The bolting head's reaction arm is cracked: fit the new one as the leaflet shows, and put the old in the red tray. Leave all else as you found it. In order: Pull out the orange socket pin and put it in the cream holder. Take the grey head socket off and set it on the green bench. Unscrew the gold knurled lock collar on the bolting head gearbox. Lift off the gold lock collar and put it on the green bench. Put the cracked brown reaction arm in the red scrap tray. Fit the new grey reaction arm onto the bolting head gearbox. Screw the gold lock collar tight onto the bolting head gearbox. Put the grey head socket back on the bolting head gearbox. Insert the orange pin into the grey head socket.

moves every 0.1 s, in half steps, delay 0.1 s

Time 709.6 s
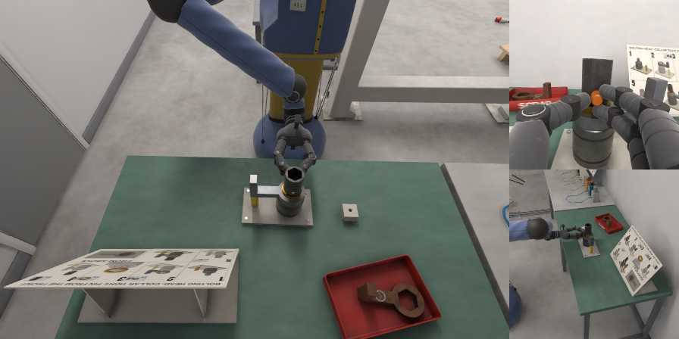C556 R523661356492498400400501508007t500483676i515517678m485509676e441577440

Rm500514502
Rt500499501i500501500m500510502
Rt500499500i500499500m500501500
R504498515t500491500i500507500m500506500
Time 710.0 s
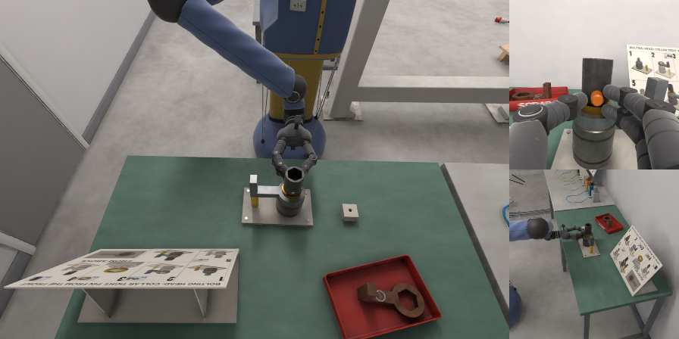C556 R523661356492498400400501508021t500479677i515522678m485523678e441576440

R506498533t500484500i500514500m500511500
R506494549t500486500e465530510
R506484559499500496500e457532517
R507468563497498490500e450536517
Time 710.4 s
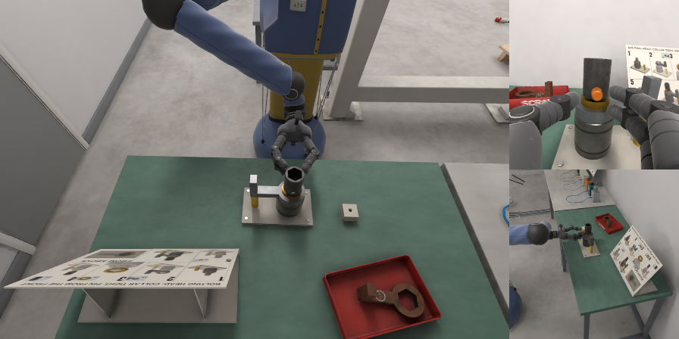C556 R524661362491499400400501509044t500466677i515532678m485532678e434583442

R510454564497498484500e444536522
R511450558497498484500e452526523
R506458546496500488500e471516518
R508474529497500493500
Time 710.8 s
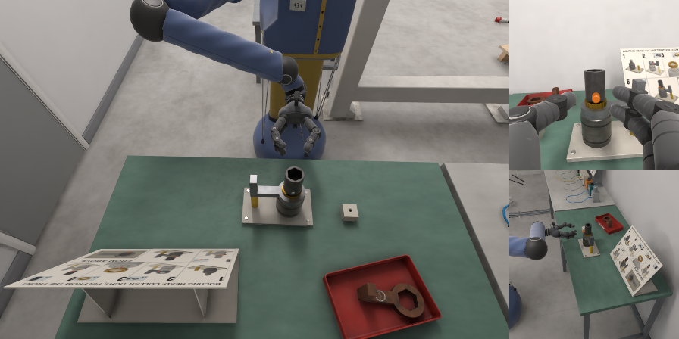C556 R525652375492499400401511508050t500463677i515536678m485535678e420594448

R508486514
hold
hold
hold
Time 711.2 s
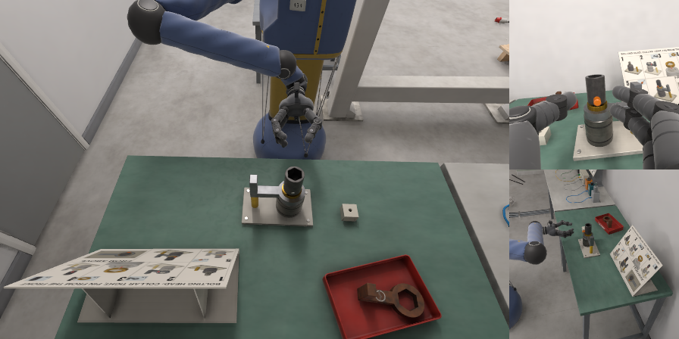C556 R525649378491498400401514508050t500463677i515536678m485535678e418597449

hold
hold
hold
hold
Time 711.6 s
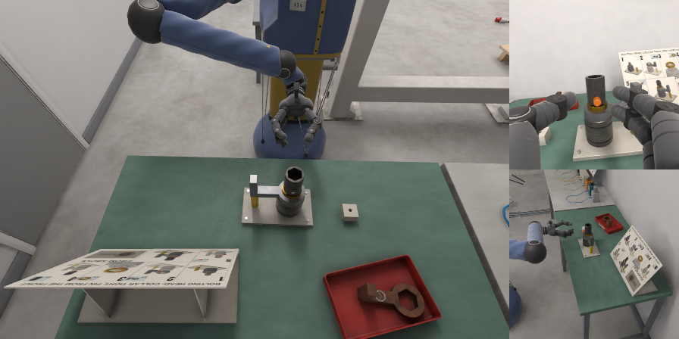C556 R525649378492498400401514508050t500463677i515536678m485535678e418596449

hold
hold
hold
hold
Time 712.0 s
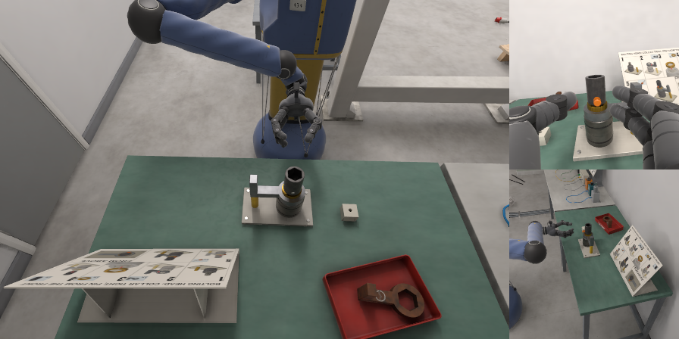C556 R525649378492498400401514508050t500463677i515536678m485535678e418596449

hold
hold
hold
hold
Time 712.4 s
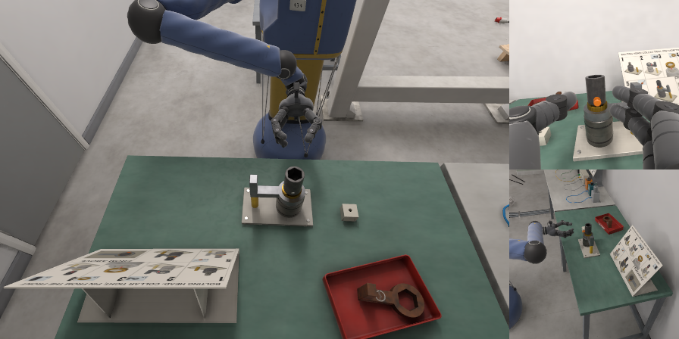C556 R525649378492498400401514508050t500463677i515536678m485535678e418596449

done
